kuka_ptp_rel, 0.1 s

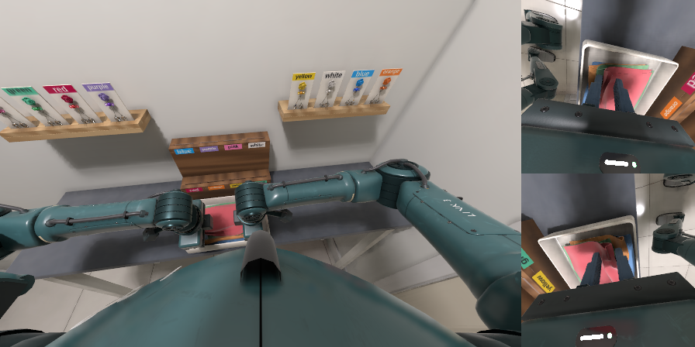R joints 66 13 -96 109 52 -88 1, 348 26 41, 21 3 -98, -97 -12 -21, 26. L joints 53 52 -85 133 44 -87 0, 326 170 43, 22 2 -97, 97 14 22, 22. Torso joints 377. Base. Head 0 48. Camera 108 0 543, 67 0 -74, 0 -100 0

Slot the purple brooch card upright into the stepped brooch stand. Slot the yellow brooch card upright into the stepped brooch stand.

L: GRIP(26.0)
